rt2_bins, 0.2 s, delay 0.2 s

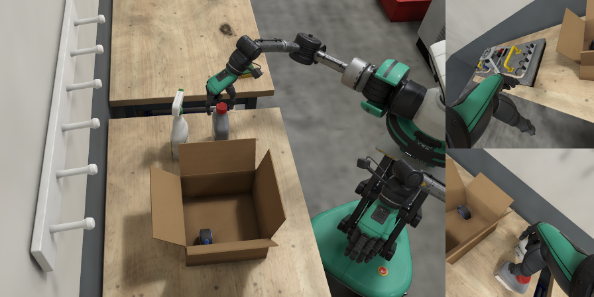R 442 -587 283, 9 14 -99, 86 -51 1, 40, tips 15 9 124, 15 85 125, 6 44 74, -10 40 66, -21 39 59. L 581 -11 297, 0 0 -100, -100 0 0, 96, tips 15 12 123, 21 -106 124, 4 -106 125, -13 -107 122, -28 -104 102. Camera 1262 8 1376, -50 -35 -79, -61 79 4

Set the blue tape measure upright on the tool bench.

0 157 148 125 141 120 123 151 128 128 128 128 128 128 128 129 129 128 128 128 128 128 128 128 128 128 128 128 128 0 128 128 128 128 128 128 128 128 128 128 128 128 128 128 128
